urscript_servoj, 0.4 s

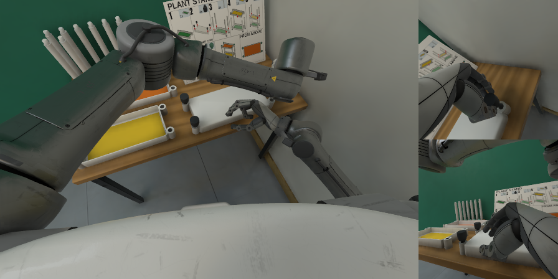R joints -9 36 -18 135 65 -31 12, 459 -123 86, 13 83 -54, 84 20 50, 28, tips 15 29 134, 26 73 136, 6 73 135, -11 44 71. L joints 88 -2 -89 79 46 -71 90, 573 -305 100, 0 0 -100, -94 34 0, 26, tips 15 -27 134, 26 -69 136, 7 -71 135, -11 -46 61. Torso joints 529. Base. Head -6 61. Camera 118 -10 589, 48 -5 -88, -10 -100 0
servoj([-0.1609, 0.6322, -0.3100, 2.3518, 1.1276, -0.5440, 0.2180]) # right
rq_move(186) # right
set_thumb([0.015, 0.029, 0.134]) # right
set_index([0.026, 0.073, 0.136]) # right
set_middle([0.006, 0.073, 0.135]) # right
set_ring([-0.011, 0.044, 0.071]) # right
servoj([1.5315, -0.0409, -1.5498, 1.3749, 0.8068, -1.2355, 1.5781]) # left
rq_move(190) # left
set_thumb([0.015, -0.027, 0.134]) # left
set_index([0.026, -0.069, 0.136]) # left
set_middle([0.007, -0.071, 0.135]) # left
set_ring([-0.011, -0.046, 0.061]) # left
set_torso([0.529])
set_base([0.000, 0.000, 0.0000])
set_head([-0.0989, 1.0694])

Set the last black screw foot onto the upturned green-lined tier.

servoj([-0.1618, 0.6347, -0.3080, 2.3535, 1.1304, -0.5433, 0.2183]) # right
set_thumb([0.015, 0.028, 0.134]) # right
set_index([0.026, 0.074, 0.135]) # right
servoj([1.5410, -0.0410, -1.5693, 1.3738, 0.8143, -1.2210, 1.5919]) # left
rq_move(227) # left
set_thumb([0.016, -0.046, 0.129]) # left
set_index([0.024, -0.059, 0.133]) # left
set_middle([0.007, -0.062, 0.132]) # left
set_ring([-0.011, -0.046, 0.060]) # left
set_torso([0.528])
set_base([0.000, 0.000, -0.0001])
